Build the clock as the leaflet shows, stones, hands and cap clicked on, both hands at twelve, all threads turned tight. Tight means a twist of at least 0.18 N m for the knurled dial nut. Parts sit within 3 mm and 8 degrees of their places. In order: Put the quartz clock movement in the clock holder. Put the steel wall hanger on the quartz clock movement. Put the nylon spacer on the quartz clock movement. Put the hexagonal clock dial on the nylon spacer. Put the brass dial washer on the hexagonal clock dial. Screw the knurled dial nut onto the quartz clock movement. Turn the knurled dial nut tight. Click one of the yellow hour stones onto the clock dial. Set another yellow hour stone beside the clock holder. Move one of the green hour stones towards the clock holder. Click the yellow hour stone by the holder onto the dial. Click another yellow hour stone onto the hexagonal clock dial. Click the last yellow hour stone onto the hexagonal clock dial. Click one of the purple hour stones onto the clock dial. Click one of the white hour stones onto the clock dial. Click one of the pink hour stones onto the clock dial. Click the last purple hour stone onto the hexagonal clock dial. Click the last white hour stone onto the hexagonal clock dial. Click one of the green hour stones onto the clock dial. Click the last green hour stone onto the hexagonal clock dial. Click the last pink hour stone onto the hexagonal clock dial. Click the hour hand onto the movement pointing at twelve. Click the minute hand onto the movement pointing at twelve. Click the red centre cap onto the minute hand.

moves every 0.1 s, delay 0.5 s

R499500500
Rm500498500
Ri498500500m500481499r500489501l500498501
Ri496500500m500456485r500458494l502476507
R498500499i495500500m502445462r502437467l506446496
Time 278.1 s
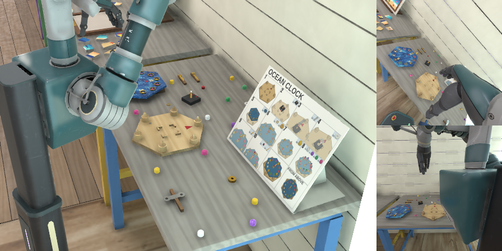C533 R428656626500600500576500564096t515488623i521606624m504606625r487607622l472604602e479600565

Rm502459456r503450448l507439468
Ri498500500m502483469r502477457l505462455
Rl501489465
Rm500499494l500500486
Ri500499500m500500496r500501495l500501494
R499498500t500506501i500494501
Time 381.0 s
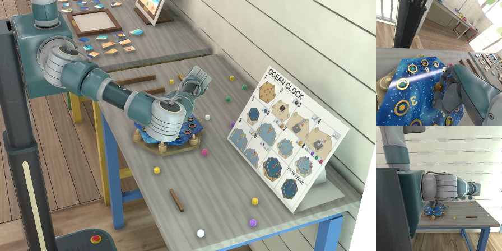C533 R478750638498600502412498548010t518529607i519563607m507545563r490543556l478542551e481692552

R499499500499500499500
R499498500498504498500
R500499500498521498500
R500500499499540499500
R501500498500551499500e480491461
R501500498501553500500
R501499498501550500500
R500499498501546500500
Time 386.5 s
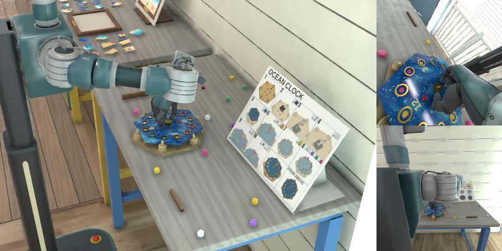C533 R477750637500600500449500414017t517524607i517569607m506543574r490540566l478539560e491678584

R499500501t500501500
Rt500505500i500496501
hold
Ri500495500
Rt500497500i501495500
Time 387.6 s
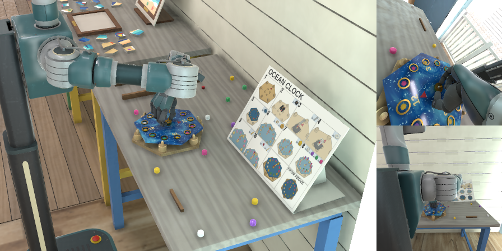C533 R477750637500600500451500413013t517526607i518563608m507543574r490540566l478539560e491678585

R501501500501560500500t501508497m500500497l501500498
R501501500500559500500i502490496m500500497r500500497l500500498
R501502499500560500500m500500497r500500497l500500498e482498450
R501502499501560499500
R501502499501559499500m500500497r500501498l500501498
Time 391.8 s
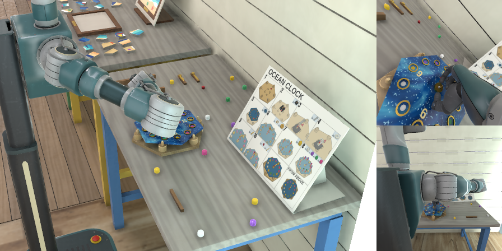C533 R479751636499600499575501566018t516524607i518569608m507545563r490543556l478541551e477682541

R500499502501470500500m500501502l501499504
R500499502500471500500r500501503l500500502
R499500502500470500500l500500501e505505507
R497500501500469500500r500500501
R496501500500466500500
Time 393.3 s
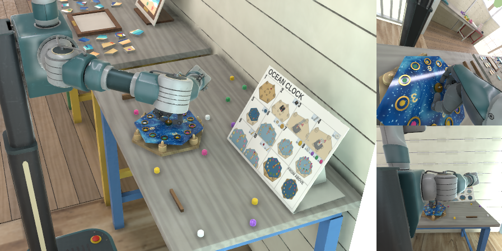C533 R478750638500600501403500523018t517524607i517570608m507544574r490540566l479539559e487674561

R498500498498443499500
R499500499499443499500e501488528
R499501499499443499500
R500499499499450498500
R499498500500470499500
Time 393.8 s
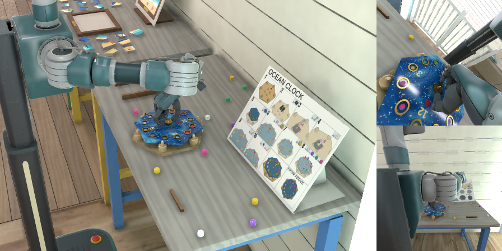C533 R477750637499600501426500433018t517524607i517570608m507544574r490540566l479539559e491673582

R499500500500489499500
hold
hold
Rt500501500i500498500
R499500501500501500500t500505500i500494500
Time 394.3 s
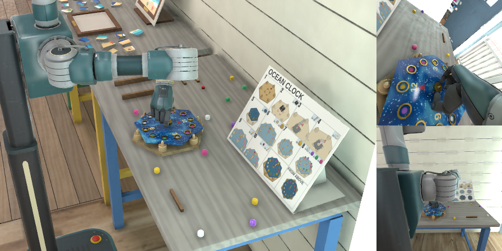C533 R477750636500600500501500400018t517524607i517570608m507544574r490540566l479539559e491668592

hold
R499500500500500500500i501494500
Ri500500499
R499500501500503500500t500499499i500497498
R499501501500522500500t500503498i501494497m500500498r500500498l500500498e501503497
R498501501500543500500t501506497i502491496m500500497r500500497l501500497
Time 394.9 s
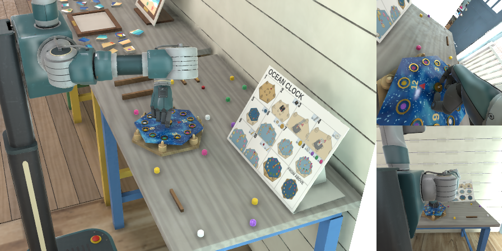C533 R478751636500600500502500400012t517527607i517565608m507544574r490540566l479539559e491669592

R499501502500556500500t501507497i502491496m500500497
R499501502500559500500t501509497i501490496m500500497r500500497l501501497e500510475
R500501501500559500500i501490496m500500497r500500497
R500501501501559500500m500500497l500500498
R500501500501559500500m500500497r500500497l500500498e494508456
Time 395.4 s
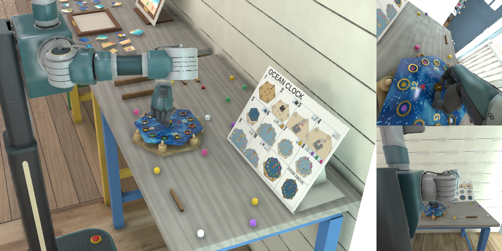C533 R477751636500600500474500403010t517528606i518563607m507544572r490540564l479539558e491670590

R501502500501559500500
R501502500500559500500m500500497r500501497l500501498e489499453
R501502500501559500500
R501502499501559499500m500500497l500501498
R501502499501558499500m500501498r499501499e480496452
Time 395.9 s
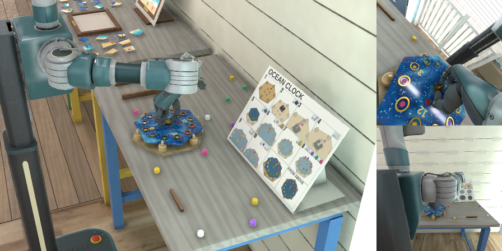C533 R478751637500600500408500462010t517529606i518563608m507544568r490540561l479540555e490674574

R501502499501554500500
R501502499501549500500e485484470
R501501499500543499500t501508496r500501499
R500501499500535499500e493481489
R500501499501530499500e495485494
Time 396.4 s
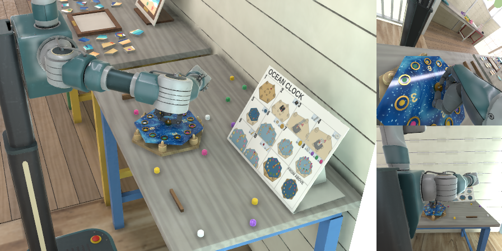C533 R478751638500600500419500559010t517529607i518563608m507544564r491541557l479541552e483673550

R499501499501528499500
R498501500500528500500
R498501500500530500500
R498501500500533500500
R498502500500535499500
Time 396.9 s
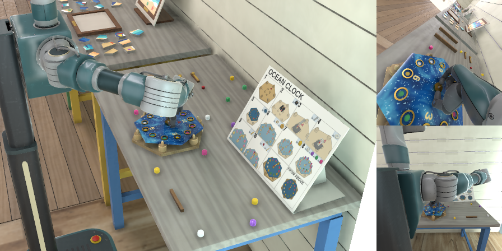C533 R479751637500600499481501598010t517529606i518563608m507545563r490542556l478541551e479665542

R498502500500541499500e500527503
R498502500500549499500
R498502500500556499500e515529531
R498501501500558499500
R497501501499559499500e521530554
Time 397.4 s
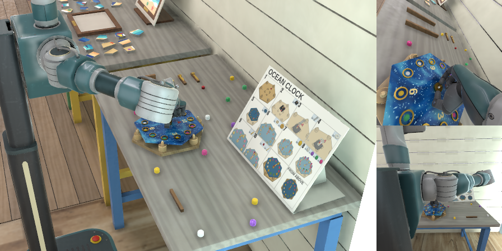C533 R479751637499600500534501594010t517529606i518563608m507545563r490542556l478541551e476673537

R497502501499559499500
R497501501499543499500
R498501501499521499500
hold
R499501501
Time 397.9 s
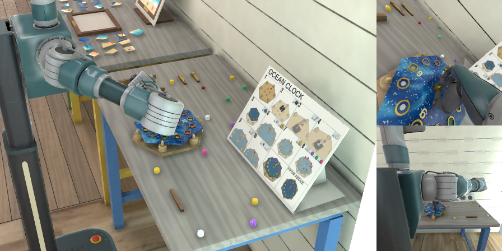C533 R479751636499600501597501524010t517529606i518563608m507545563r490542556l478541551e482687553

hold
hold
hold
Rt501505498i501493497r500501500
R499500501499495500500t500501499i500498499r500501500e501494496
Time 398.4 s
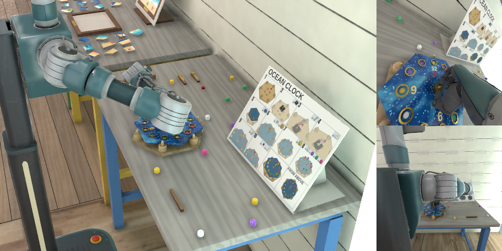C533 R479751636500600500599500485010t517529606i518563608m507545563r490542556l478541551e485694564

R500500501499476500500t500499500i500501500r500499500
R501499502500456500500t500498500i500502500r500499500
R501499501500444500500t500497500i500502500e484469445
R501499500500441499500t500497500i500502500
R501499501500441499500t499496501i500503500
R500499501500443500500t499498500i499504500m500499503r500499502l500499501e482471465
R499498502501449500500t500499500m500499506r500499504l500499503
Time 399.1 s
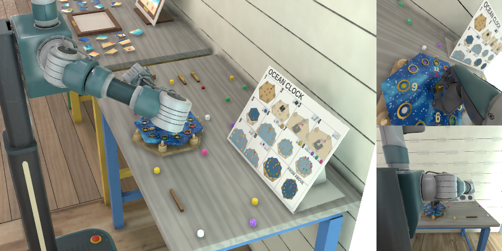C533 R479751636499600500597501523013t517527606i517566608m507545563r490542556l478541551e483689556

R499498503501455500500i500501500l500499503
R499498503501459500500m500500506r500500506l501499506
R500498503501464500500m500500505e510459516
R501498502501471500500m500500505r500500504l500500503
R501499501500474499500l500500502e506487511
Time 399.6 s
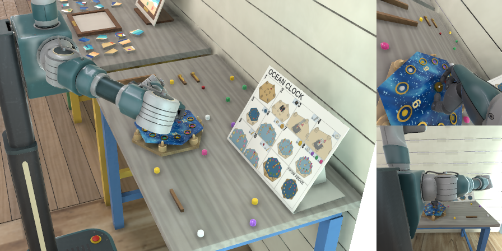C533 R479751636500600499545501589018t516524607i517570608m507544566r490541558l478540552e476674538

R498500501500475500500r500500502e501514499
R497500501500471500500
R497500501499463500500
R497500502499454500500
R496500503499448501500e513528526
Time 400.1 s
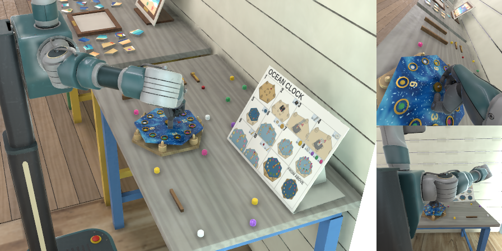C533 R480751637500600499489501599018t517524607i517570608m507544574r490541565l478539558e479661543

R496500502500444501500e515524534
R495500501500441501500e517514544
R496499501500440500500e517503550
R496500501499441499500e514500550
R497499500499441499500e511498549
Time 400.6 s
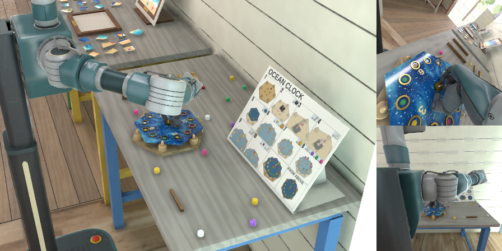C533 R479751637501600499429501571018t517524607i517570608m507544574r490541566l479539559e483672550

R497499499499441499500e508495546
R498500499499441499500e506488546
R499500499499441499500
R499499499499440498500
R499499498499440498500e500489527
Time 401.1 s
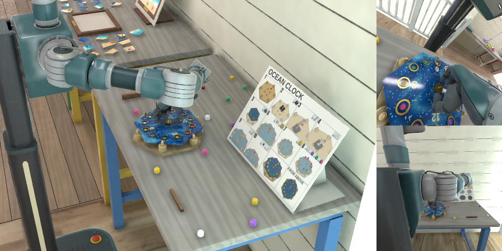C533 R477751637499600501406500467018t517524607i517570608m507544574r490541566l479539559e490675572

R499499498499443498500
R500499499499461499500
hold
hold
R499500501500500499500
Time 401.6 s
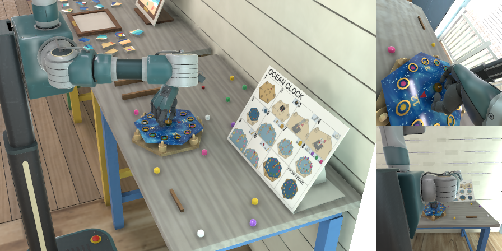C533 R477751637499600501469500405018t517524607i517570608m507544574r490541566l479539559e491670589

hold
hold
R499500501t501505500i501495500
R499501500500501500500
Ri500495500
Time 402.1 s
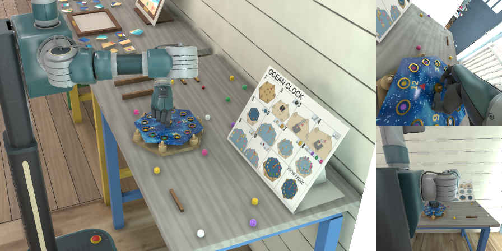C533 R478751636500600500502500400018t517524607i517570608m507544574r490541566l479539559e491668592

R499500500500500500500t500502500i500495500
Rt500497500i500499500
R499500501500503500500t500501499i501497498m500500499r500500499
R499501501500522500500t500505497i501494496m500500497r500500497l500500497e501505497
R499501502500544500500t500508496i501491495l501500497
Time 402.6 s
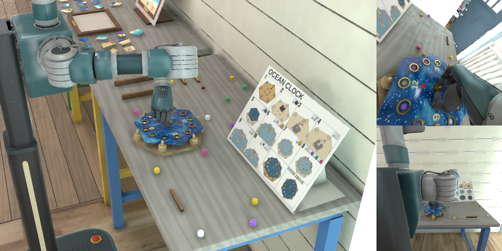C533 R478751636500600500502500400012t518528607i518565608m507544574r490541566l479539559e491668592

R499501502500556500500t501507497m500500497r500500497e500512481
R499501502500559500500t501508497i502490496m500500497r500500497l501501498
R500501501500559500500m500500497l500500498e499507470
R500501501501559500500m500500497r500500497l500500498
R500501500501559499500m500500497r500500497l500500498
R501501500501559500500e492505454
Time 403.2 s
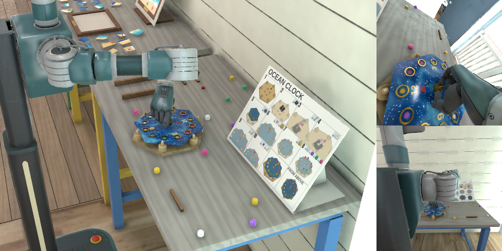C533 R478751637500600500455500411010t517528606i518563607m507544571r490541563l479539557e491671588

R501502500500559500500m500500497r499501497l500501498
R501502499501559500500e485499449
R501502499501559499500
R501502499501558499500m500501498r500501499l500501499e481494454
R501501499501554500500
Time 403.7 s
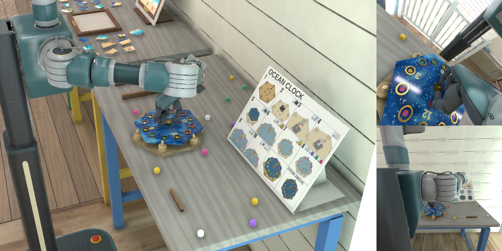C533 R478751638500600500400500491010t517529606i518563608m507544566r491540559l479540553e490674570

R501501498501549500500e485486470
R501501499501543499500
R500501499500537499500
R499501499501532499500e492495488
R499501499501530500500
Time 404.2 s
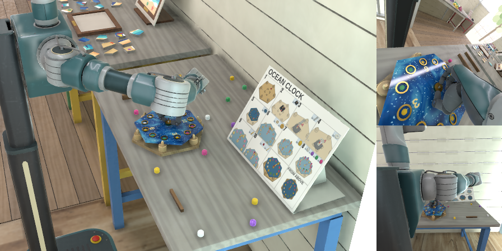C533 R479751638500600499432501573010t517529606i518564608m507545563r490542557l478541552e482672547

R498501499500530500500
R498501500500532500500
R498502500500534499500
R498502500500537499500
R498502500500543499500
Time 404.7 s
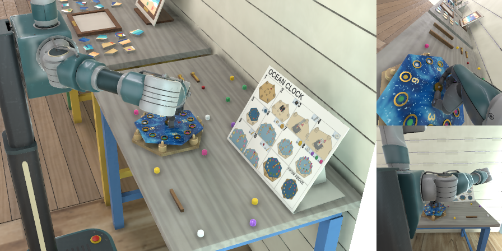C533 R479751637500600500493500600010t518529606i518564608m507545563r490542556l478542551e477667540

R498502500500549499500e509526518
R498502500500555499500
R498502501500558499500
R497502501500559499500e519533554
R497501501499556499500
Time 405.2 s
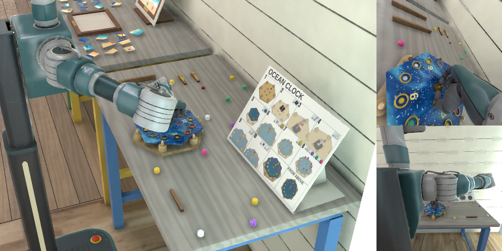C533 R479751636499600500549501587010t517529606i518564608m507545563r490542556l478542551e475678537

R497501501499538499500
R498501501499517500500
R499501501499504500500
hold
R499501501
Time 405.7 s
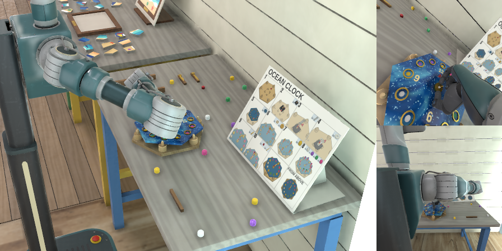C533 R479751636500600501600500510010t517529606i518564608m507545563r490542556l478542551e483693559

hold
hold
Rt501504498i500494498
R499500501499495500500t500501500i500499500
R500500501499476500500t500499500i500501500e497485478
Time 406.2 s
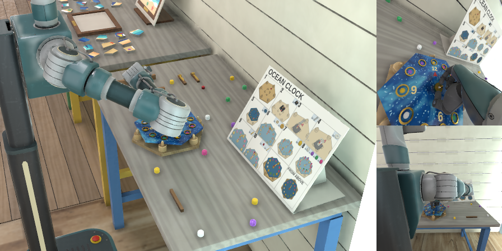C533 R479751636500600500599500485010t517529606i518564608m507545563r490542556l478542551e484696563

R501500501499456500500t500498500i501502500
R501499500500444500500t500497500i500502499e485465445
R501499500500441500500t499497500i500503500
R501499501500442500500t499496500i500503500
R499499501500444500500t499498500i499503500m500499503r500499502l500499501
R499498502501450500500t500499500m500499507l500499504e489473479
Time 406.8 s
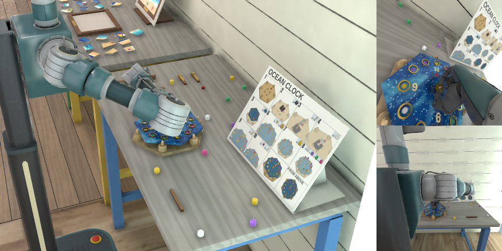C533 R479751637500600500597500523013t517527607i518565608m507545563r490542556l478542551e483691556

R499498502501457500500m500498507r500499506l500499503
R499498502501462500500t501501500m499500506r500499504l501499505e505468503
R499499502501465500500m499500505
R500498502501469500500r500500502l501499504
R500499502500471500500m500500502r500500502e506492510
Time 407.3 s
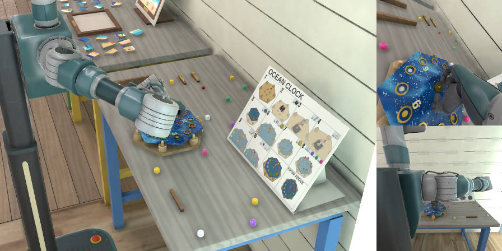C533 R479751636500600499547501588018t516524607i517569608m507544566r490541558l478541553e475677537

R499499502500471500500r500500502
R497500501500468500500r500500502l500500501
R497500501500462500500r500500502
R497500502500457500500
R496500503499451501500e516513531
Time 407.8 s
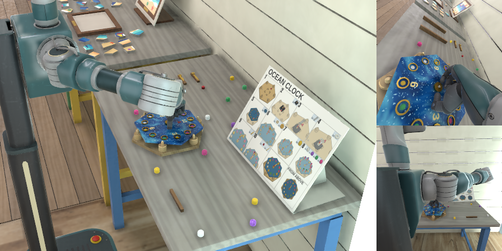C533 R479751637500600499491501600017t517524607i517570608m506543574r490540563l479539559e478665541

R496500503499445500500e518509539
R496500502499441500500e519505547
R496500501500441500500e516504548
R496500500499441500500e514500550
R496499500499441500500e510498549
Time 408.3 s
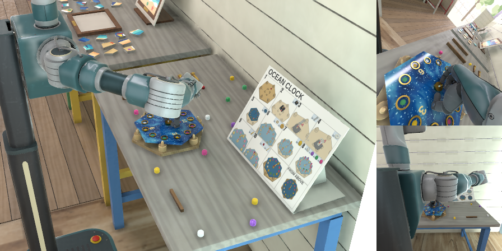C533 R479751637500600500430500572017t517525607i517570608m506543574r490540566l479539560e483671549

R497500499498441499500e508498547
R498499499499441499500
R498501498499440499500e503493539
R499498499499440499500
R499499499499441498500
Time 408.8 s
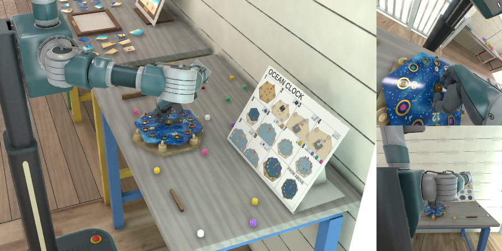C533 R478751637499600501405499469017t517525607i517570608m506543574r490540566l479539560e490673573

R500500499499443498500e499490521
R500500499499459499500
hold
R499500500500496500500
hold
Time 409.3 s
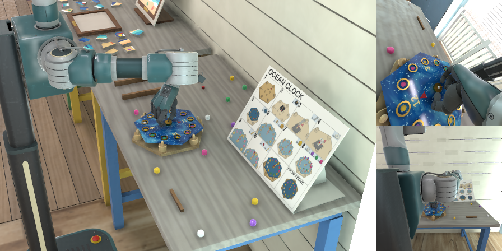C533 R477751637499600500467500406017t517525607i517570608m506543574r490540566l479539560e491669590

hold
Rt500504500i500496500
R499500501500501499500t500505500i500495500
Ri501495500
R499501500500500500500i501495500
